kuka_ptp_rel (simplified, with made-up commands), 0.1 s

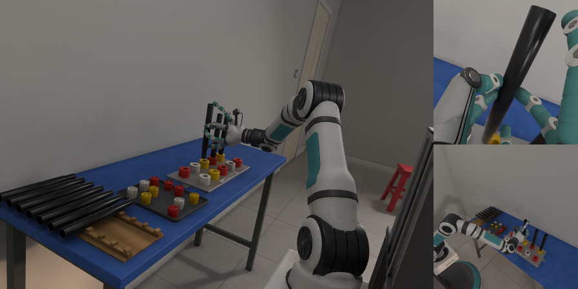R joints 56 34 91 104 66 -5, 635 -457 193, 99 11 -5, 7 -84 -54, 66, tips 0 -18 146, 97 -32 140, 12 17 147, -50 68 147, -17 -6 147. Torso joints 424. Base. Camera 46 652 475, 42 -87 -26, -87 -47 17

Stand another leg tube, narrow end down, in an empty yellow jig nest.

PTP_REL {A1 0.36, A2 1.33, A3 -1.57, A4 0.73, A5 -0.06, A6 0.20}
GRIP(51.0)
